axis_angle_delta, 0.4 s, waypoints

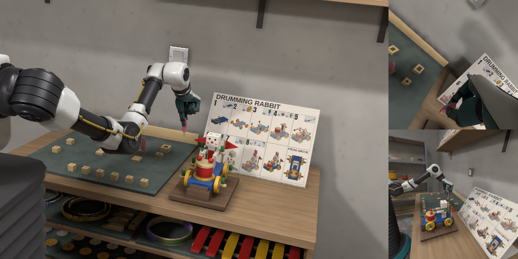R 640 -420 199, 0 -11 -99, 99 -15 2, 0, tips 15 38 124, 16 54 126, 7 45 63, -10 42 56, -22 42 51. Base. Camera -881 -676 690, 94 13 -32, 17 -98 9

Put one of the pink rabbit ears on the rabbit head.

position: -5.3 -7.0 5.7; rotation: -0.56 0.83 0.00 5.7; gripper: 0.0; thumb: 0.1 1.0 -0.3; index: 0.1 -1.0 -0.3; middle: 0.0 0.0 0.0; ring: 0.0 0.0 0.1; little: 0.0 0.0 0.0
base: 0.0 0.0 0.0
